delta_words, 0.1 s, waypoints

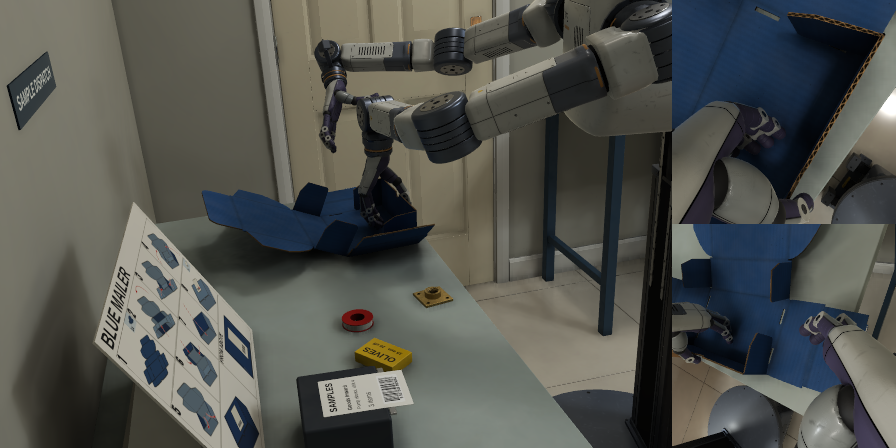R 13 464 1728, 69 44 -57, -71 57 -42, 96, tips 15 -36 106, 21 129 107, 4 130 108, -12 131 105, -31 125 84. L 81 595 1476, 57 81 -10, 80 -58 -16, 60, tips 19 -24 125, 21 -99 125, 4 -99 125, -12 -99 121, -28 -99 105. Base. Camera 1440, -3 39 92, 100 9 0

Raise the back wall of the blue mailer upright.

R left 66 down 2 near 48 tipaway 6 cw 22 tipright 10t500500500i500500500m500501500r500500500l500500500 L right 5 down 12 near 4 tipnear 1 tipright 3 open 1t500498500i500498500m501497500r500500500l500500500 B500500500
